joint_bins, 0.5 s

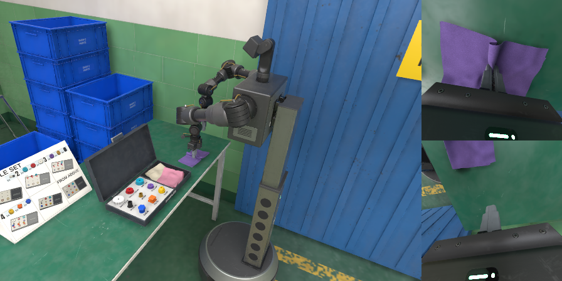R joints 89 35 -119 106 -61 -9 65, 469 -260 927, 0 0 -100, 100 8 1, 0. L joints 68 -15 -113 61 -65 -11 -15, 435 -72 813, 0 0 -100, -6 -100 0, 3. Torso joints 863. Base. Camera -281 1333 1845, 34 -80 -50, -90 -44 8

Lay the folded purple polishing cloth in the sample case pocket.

128 128 128 129 128 127 129 0 133 131 132 139 123 127 135 0 128 128 128 128
